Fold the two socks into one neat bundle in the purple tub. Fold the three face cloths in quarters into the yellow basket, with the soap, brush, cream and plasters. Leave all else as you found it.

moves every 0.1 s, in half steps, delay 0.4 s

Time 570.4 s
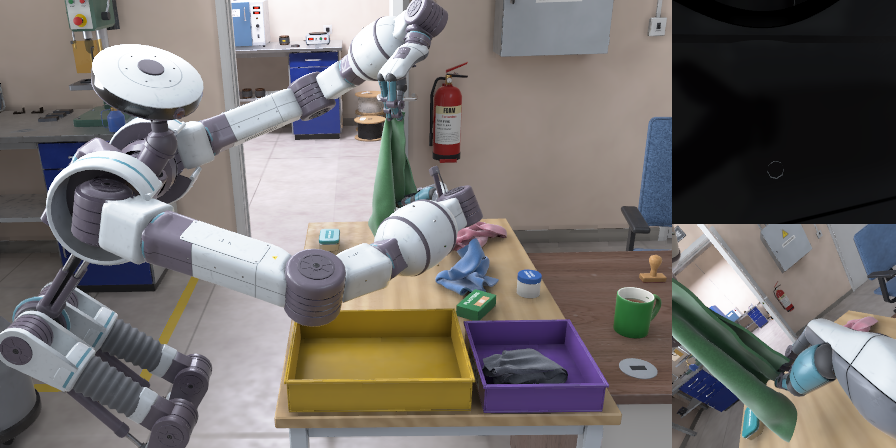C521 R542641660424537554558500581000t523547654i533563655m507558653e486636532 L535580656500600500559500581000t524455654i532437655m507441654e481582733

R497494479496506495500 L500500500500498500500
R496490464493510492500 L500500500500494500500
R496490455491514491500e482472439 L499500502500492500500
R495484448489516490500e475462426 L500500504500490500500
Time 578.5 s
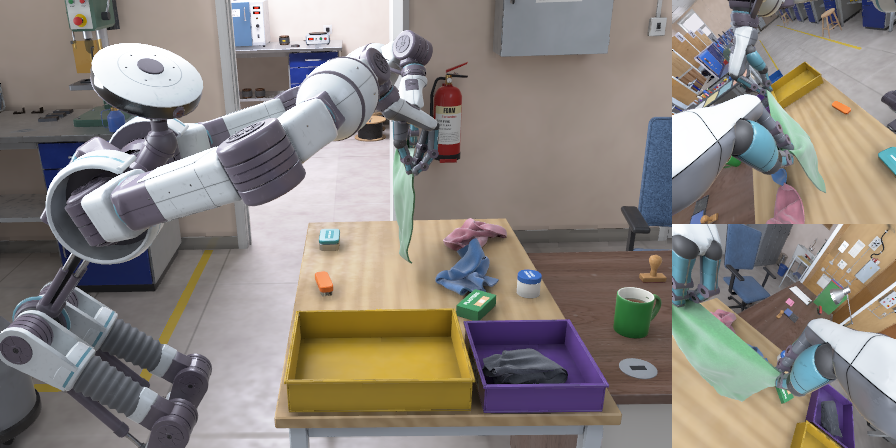C521 R545604616500600499599500514000t522548654i533563655m507557653e470568509 L547604672499600499503501600000t523455654i532437655m506440654e469596754

R487538500e496512489 L484534501
R478540500e494510486 L477538502e480514526
R472540502e494510486 L472542502
R470538501 L472538502
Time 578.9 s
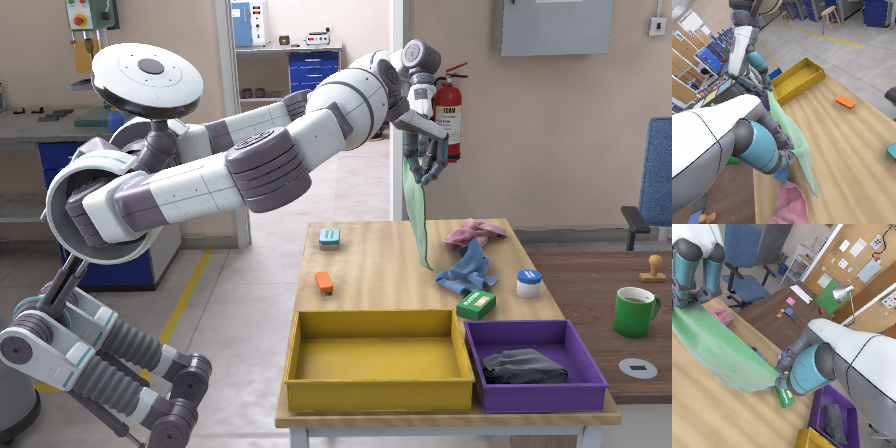C521 R549610616500600499599500515000t522548654i533563655m507557653e471571509 L550611672499600500503500600000t523455654i532437655m506440654e469599754

R470540501499498502500 L470540501
R473538500 L472536502
R473536500500496500500 L472534502500500500500
R471534499 L472534502
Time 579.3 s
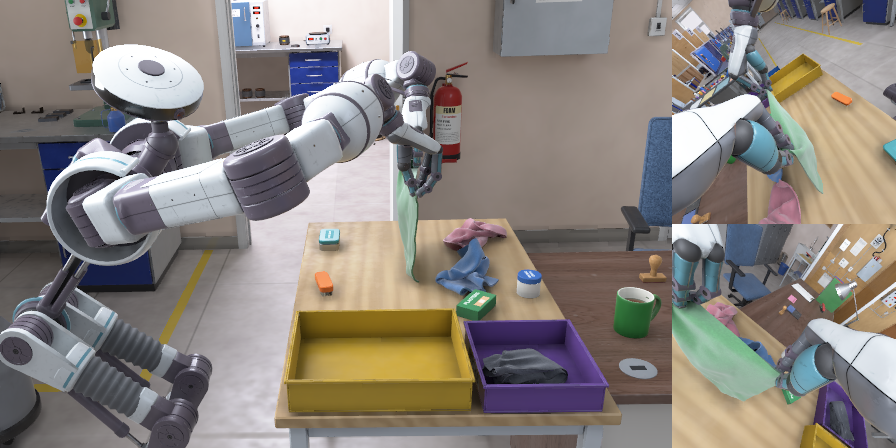C521 R544618616500600499599500515000t522548654i533563655m507557653e470574506 L546618672500600500503500600000t523455654i532437655m506440654e465602759

R469534500502496501500 L470534501
R470532502502496501500e494512486 L470534501
R470534501500496500500e494512486 L470532501
R470534501499496502500e494510486 L469532500
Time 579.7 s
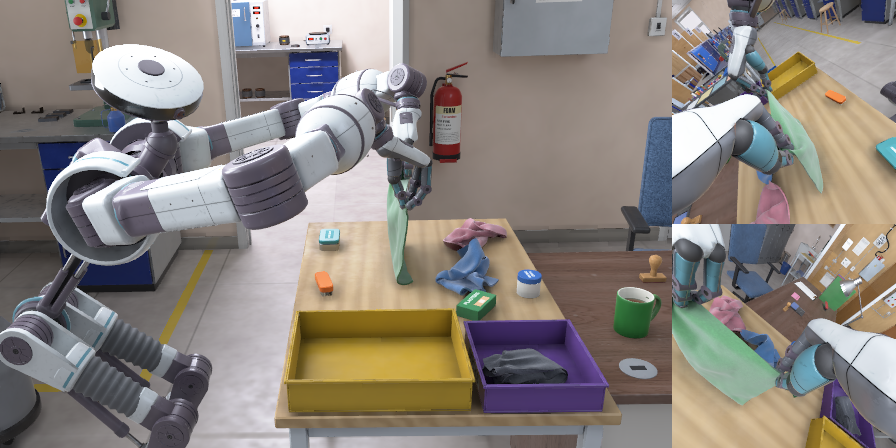C521 R538626616500600499599500517000t522548654i533563655m507557653e470577503 L540626672500600500503500600000t523455654i532437655m506440654e461606764

R468532502499496502500e496514487 L468534502
R468530502500496500500e494512486 L468532502
R466530501500496500500e493512487 L465530502e474506520
R466530501500496500500e494512486 L466530501
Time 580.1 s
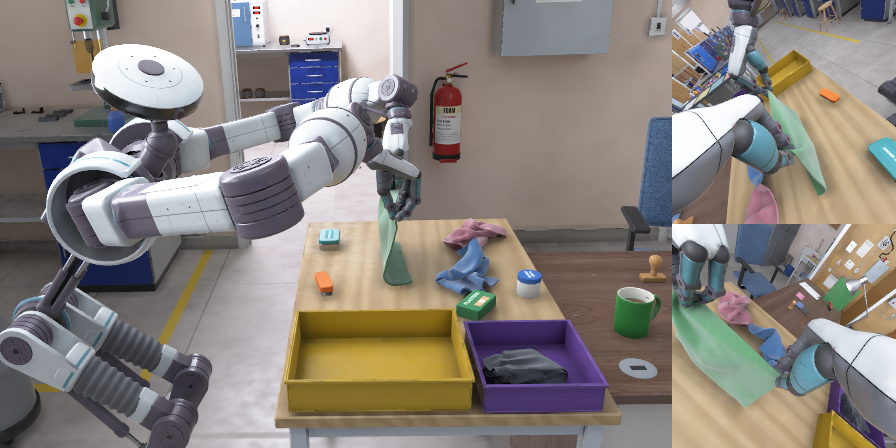C521 R531634617500600500598500519000t522548654i533563655m507557653e468580500 L533634672500600500503500600000t523455654i532437655m506440654e457610768

R468526502e496512489 L468526502
R470524501501496503500e496510491 L472524502
R478518500 L478516500500500500500
R484514501 L484512501
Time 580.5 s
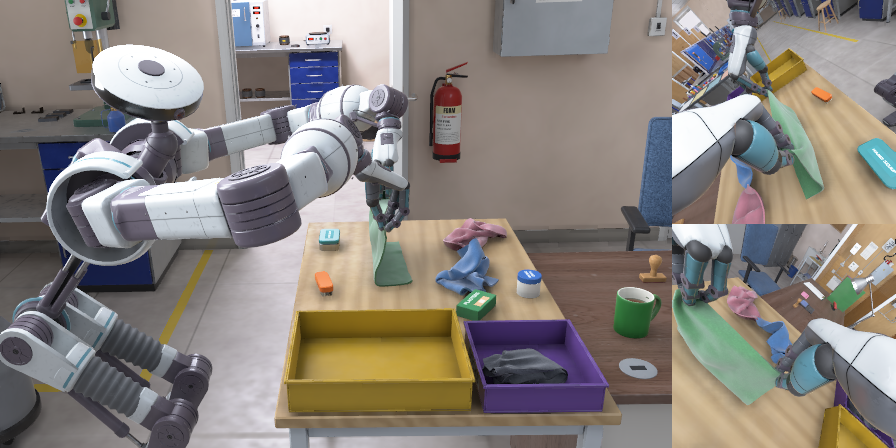C521 R526639617500600500598500522000t522548654i533563655m507557653e468582498 L527639672500600500503500600000t523455654i532437655m506440654e451611772

R491506500 L491506500
hold
hold
hold
